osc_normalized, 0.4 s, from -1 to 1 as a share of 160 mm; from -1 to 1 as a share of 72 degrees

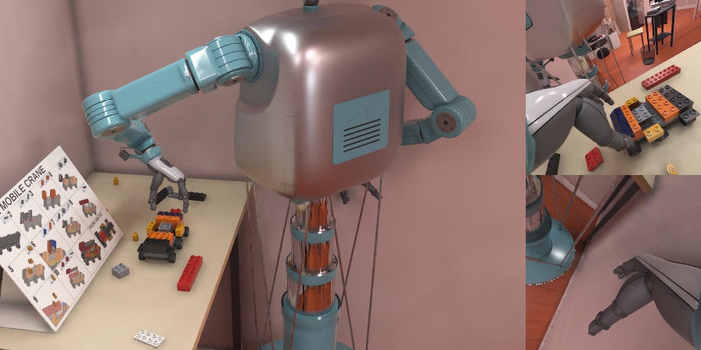R 93 -275 -11, -28 -30 -91, 87 33 -38, 96, tips 15 -12 123, 21 106 124, 4 106 125. L 238 311 90, -22 22 -95, 71 70 0, 50, tips 15 -3 124, 16 -91 125, 6 -44 70. Base. Camera -1194 1030 982, 72 -52 -45, -59 -81 -1

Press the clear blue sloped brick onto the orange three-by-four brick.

[0.000, 0.000, 0.000, 0.000, 0.000, 0.000, -1.00, 0.000, 0.000, 0.000, 0.000, 0.000, 0.000, 0.000, 0.000, 0.000, -0.001, 0.001, 0.022, 0.000, 0.000, 0.000, -0.04, 0.000, 0.000, 0.000, 0.000, 0.000, 0.000, 0.000, 0.001, 0.015, 0.000, 0.000, 0.000]
